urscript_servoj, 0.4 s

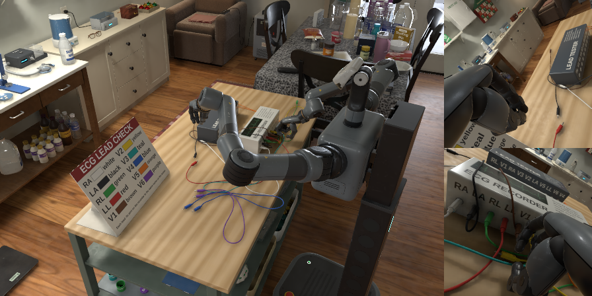R joints 99 118 -124 133 -127 27 -119, 427 -291 40, 9 17 -98, 100 -6 8, 6, tips 18 30 107, 25 62 108, 6 44 74, -13 40 66. L joints 85 81 -67 116 85 -51 30, 618 140 290, 16 -10 -98, -84 51 -19, 0, tips 16 -41 122, 24 -52 125, 6 -51 125, -13 -52 121. Torso joints 571. Base. Camera -229 1270 1129, 45 -69 -57, -84 -55 0
servoj([1.7220, 2.0533, -2.1560, 2.3216, -2.2098, 0.4748, -2.0703]) # right
rq_move(239) # right
set_thumb([0.018, 0.030, 0.107]) # right
set_index([0.025, 0.062, 0.108]) # right
set_middle([0.006, 0.044, 0.074]) # right
set_ring([-0.013, 0.040, 0.066]) # right
servoj([1.4922, 1.4115, -1.1683, 2.0181, 1.4876, -0.8866, 0.5291]) # left
rq_move(255) # left
set_thumb([0.016, -0.041, 0.122]) # left
set_index([0.024, -0.052, 0.125]) # left
set_middle([0.006, -0.051, 0.125]) # left
set_ring([-0.013, -0.052, 0.121]) # left
set_torso([0.571])
set_base([0.000, 0.000, 0.0000])

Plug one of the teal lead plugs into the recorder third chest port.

servoj([1.7330, 2.0085, -2.2229, 2.3462, -2.5052, 0.4352, -1.7791]) # right
set_thumb([0.017, 0.030, 0.108]) # right
set_index([0.025, 0.063, 0.109]) # right
set_middle([0.006, 0.044, 0.076]) # right
set_ring([-0.013, 0.040, 0.067]) # right
servoj([1.4919, 1.4108, -1.1687, 2.0171, 1.4874, -0.8863, 0.5286]) # left
set_thumb([0.017, -0.043, 0.122]) # left
set_index([0.024, -0.050, 0.124]) # left
set_middle([0.006, -0.051, 0.124]) # left
set_base([0.000, 0.000, -0.0003])
